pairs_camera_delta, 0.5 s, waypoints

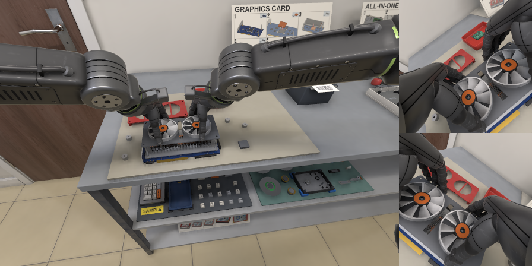R -7 -21 464, -19 80 57, -28 -60 75, 80, tips 12 -9 104, 18 86 105, 3 81 105, -10 80 102, -24 88 86. L -96 -11 454, 23 75 62, 2 63 -78, 79, tips 12 7 104, 17 -88 105, 3 -82 105, -11 -81 103, -24 -80 90. Base. Camera 387, 0 -71 -71

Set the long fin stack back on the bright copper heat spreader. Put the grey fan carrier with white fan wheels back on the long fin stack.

R: position x=+0 y=+5 z=+5 rotation rx=-0.1 ry=+0.0 rz=-0.2 grip=-15 thumb thumb_x=+1 thumb_y=+18 thumb_z=+3 index index_x=+0 index_y=-9 index_z=+2 middle middle_x=+0 middle_y=-6 middle_z=+0 ring ring_x=+0 ring_y=-4 ring_z=+1 little little_x=+0 little_y=+0 little_z=+0 | L: position x=+0 y=+4 z=+6 rotation rx=-0.2 ry=-0.2 rz=+0.4 grip=-15 thumb thumb_x=+2 thumb_y=-20 thumb_z=+2 index index_x=-1 index_y=+7 index_z=+2 middle middle_x=+0 middle_y=+8 middle_z=+0 ring ring_x=+0 ring_y=+3 ring_z=+0 little little_x=+0 little_y=+1 little_z=+1 | base forward=+0 left=+0 turn_left=+0.0
